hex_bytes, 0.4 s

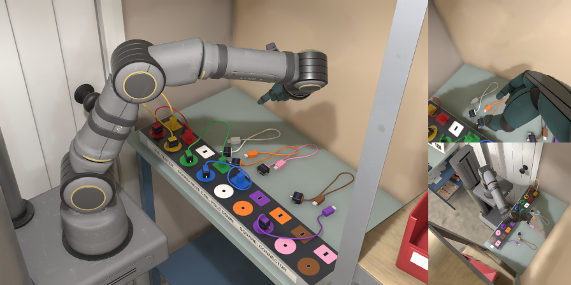R 126 734 1014, -63 72 28, 67 32 67, 20, tips 12 16 104, 12 62 105, 5 37 62. Base. Camera 1838, 1 65 76, 100 -1 0

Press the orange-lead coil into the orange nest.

6DF899954800800800BF0800800800800800800800800800800800800
